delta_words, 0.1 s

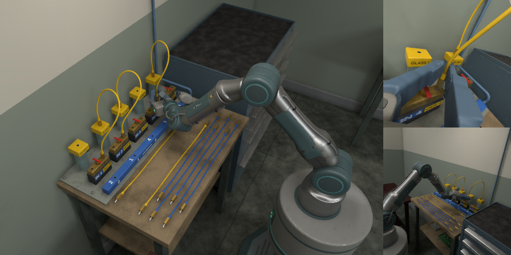R -125 917 1156, -43 13 89, 90 -5 44, 7. Base. Camera 1051, 2 70 71, 100 -3 0

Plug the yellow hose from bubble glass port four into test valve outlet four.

R right 1 down 7 tipnear 1 close 7 B500500500
